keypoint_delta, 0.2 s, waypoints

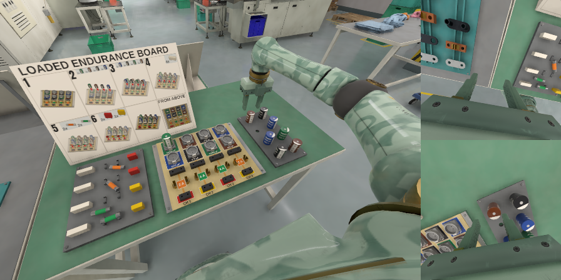R 173 404 534, 0 100 0, 98 0 21, 49. L -534 330 70, 0 100 0, 92 0 40, 58. Base. Head -23 50. Camera 494, 0 76 65, 100 0 0

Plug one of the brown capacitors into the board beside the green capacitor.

R508514503499499502500499500 L500500500 B500500500 E500500
